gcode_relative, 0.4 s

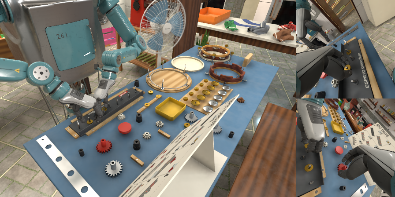R 422 -163 103, 0 0 -100, 76 65 0, 29, tips 15 25 125, 24 69 125, 7 68 125. L 339 -42 35, 0 0 -100, -39 92 0, 17, tips 15 -31 124, 24 -63 125, 6 -65 125. Base. Camera 885 -393 560, -50 62 -60, 77 64 1

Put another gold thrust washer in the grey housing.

T1 G91 G1 X0.0 Y0.0 Z0.0 A0.0 B0.0 C0.0 S29.1
T2 G91 G1 X0.2 Y-0.1 Z-7.9 A0.0 B0.0 C0.0 S2.5
